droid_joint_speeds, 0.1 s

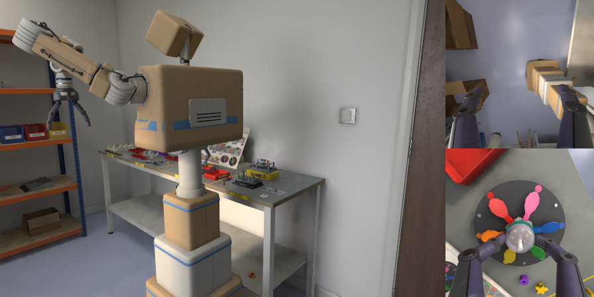R joints 41 20 19 43 -38 -88 -39, 466 -466 60, 0 0 -100, 64 77 0, 46, tips 0 -31 146, 0 32 147. L joints 142 48 -124 114 -84 33 -122, 335 351 381, 0 0 -100, 0 -100 0, 126, tips 0 75 146, 0 -74 147. Torso joints 626. Base. Camera -924 749 501, 69 -70 -19, -72 -70 -1

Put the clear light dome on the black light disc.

[0.02, 0.01, -0.10, -0.11, 0.09, 0.11, -0.03, 0.75, 0.000, 0.000, 0.000, 0.000, 0.000, 0.000, 0.00, 0.00, 0.00, 0.00, 0.00, 0.00, 0.00, 0.00, 0.000, 0.000, 0.000, 0.000, 0.000, 0.000, 0.000, 0.000, 0.000, 0.00]
